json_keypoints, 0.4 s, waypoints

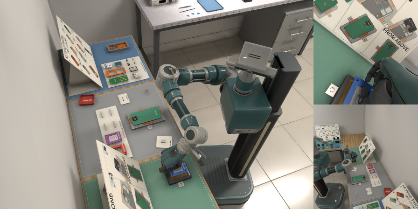R 381 276 49, 0 1 -100, 95 31 0, 5, tips 18 33 106, 18 61 108, 6 45 63, -10 43 56, -22 42 51. Base. Camera 463 798 1094, -2 -65 -76, -100 3 1
{"arm": {"points": [381.0, 275.3, 168.7, 368.8, 272.3, 48.7, 392.7, 280.1, 48.7], "thumb": [17.5, 32.9, 106.3], "index": [18.0, 60.7, 107.5], "middle": [6.4, 45.5, 62.7], "ring": [-10.4, 43.1, 55.9], "little": [-22.1, 42.1, 50.8]}, "base": [0.0, 0.0, 0.000]}

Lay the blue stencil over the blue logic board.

{"arm": {"points": [381.7, 275.4, 146.8, 371.9, 273.0, 26.8, 390.8, 279.5, 26.8], "thumb": [17.8, 39.8, 102.5], "index": [19.0, 55.2, 105.0], "middle": [6.4, 45.1, 63.0], "ring": [-10.7, 42.6, 55.7], "little": [-21.6, 41.7, 51.2]}, "base": [0.0, -0.2, 0.000]}
